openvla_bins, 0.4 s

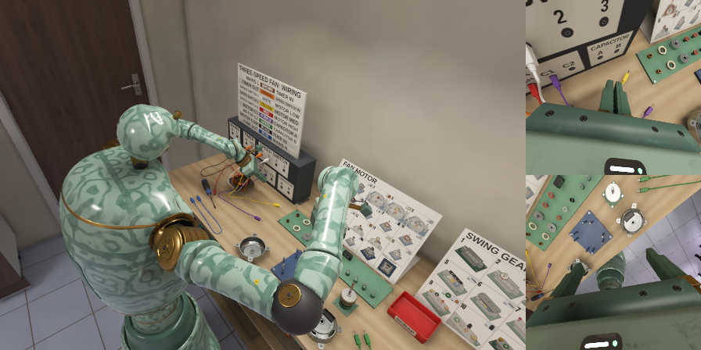R 165 185 797, -4 79 61, 17 60 -78, 110. L 3 19 1317, 63 62 47, 1 60 -80, 3. Base. Camera 932, 4 -80 -60

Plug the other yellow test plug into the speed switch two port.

128 128 128 128 128 128 255 157 172 129 127 165 159 52 128 128 128
